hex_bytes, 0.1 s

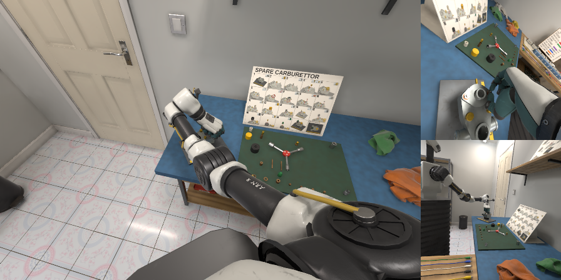R 16 596 531, 0 100 0, 98 1 -18, 0, tips 17 36 105, 19 57 108, 6 43 68, -10 40 60, -21 40 54. Base. Head -26 49. Camera 694, 0 76 65, 100 0 0

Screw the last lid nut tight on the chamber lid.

8008008007FE809810FB97FB7EC8017F880E801800800800800800800800800800800800800800800
